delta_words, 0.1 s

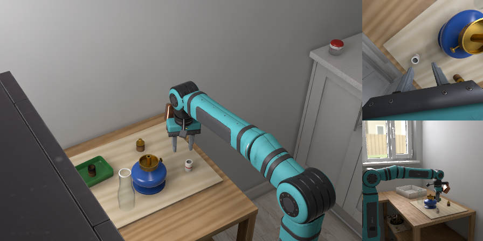R 36 1252 1387, -1 100 0, -98 -1 -20, 46. Camera 1374, 2 63 77, 100 -2 0

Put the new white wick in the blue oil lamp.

R right 25 down 35 away 3 tipaway 0
